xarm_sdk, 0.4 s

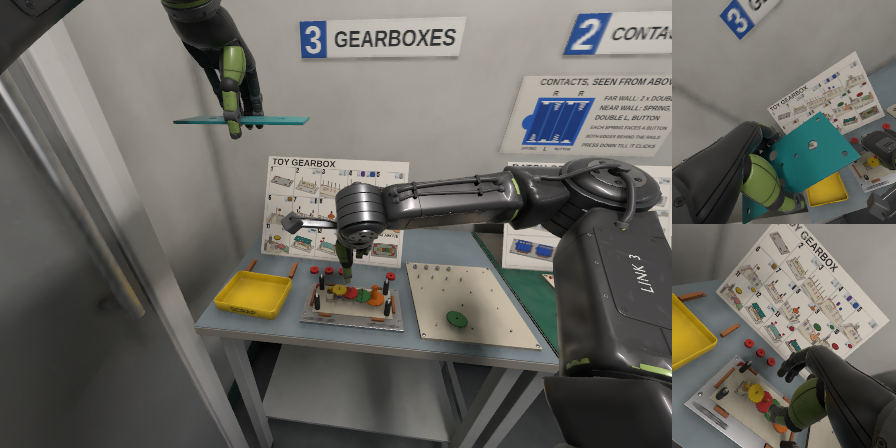R 465 -235 102, 2 -4 -100, 90 -43 3, 40, tips 15 19 124, 24 74 126, 6 74 125, -10 40 66, -22 39 60. L 525 -84 395, -1 0 -100, -90 43 1, 76, tips 15 -2 125, 21 -94 126, 4 -93 125, -12 -93 121, -28 -94 107. Base. Camera 104 -41 445, 79 -37 -50, -42 -91 0
right.set_servo_cartesian([465.0, -235.1, 101.8, 178.1, 1.4, 64.8])
right.set_gripper_position(357)
right.move_thumb(15.3, 18.9, 124.4)
right.move_index(23.9, 74.4, 125.7)
right.move_middle(6.2, 74.1, 125.2)
right.move_ring(-9.9, 40.0, 65.7)
right.move_little(-21.6, 39.3, 59.6)
left.set_servo_cartesian([524.7, -84.4, 394.6, 179.6, -0.3, -115.4])
left.set_gripper_position(676)
left.move_thumb(14.8, -2.1, 125.1)
left.move_index(21.2, -94.1, 126.0)
left.move_middle(4.1, -92.8, 125.4)
left.move_ring(-12.5, -93.3, 121.4)
left.move_little(-28.1, -94.1, 107.1)
base.move(0.0, 0.0, 0.0)

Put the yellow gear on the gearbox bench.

right.set_servo_cartesian([471.4, -221.7, 61.4, 178.0, 1.5, 58.7])
right.set_gripper_position(356)
right.move_thumb(15.4, 18.9, 124.3)
right.move_middle(6.2, 74.2, 125.1)
right.move_ring(-9.9, 39.9, 65.7)
right.move_little(-21.4, 39.4, 59.7)
left.set_servo_cartesian([524.5, -84.6, 394.5, 179.6, -0.2, -115.3])
left.set_gripper_position(545)
left.move_thumb(15.0, -15.8, 125.8)
left.move_index(20.6, -86.2, 127.0)
left.move_middle(4.0, -93.1, 125.4)
left.move_ring(-12.4, -90.5, 121.6)
left.move_little(-27.1, -94.1, 107.1)
base.move(0.1, 0.1, 0.0)
